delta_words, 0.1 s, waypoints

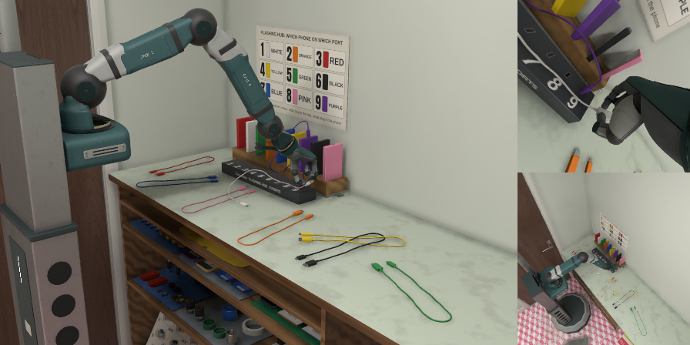R 145 665 1862, 18 97 -16, 79 -5 62, 4, tips 18 33 106, 19 60 109, 6 45 63. Base. Camera 732, 0 32 95, 100 1 0

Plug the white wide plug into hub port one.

R down 15 tipaway 0 close 4t502508496i501491495m500500500 B500500500
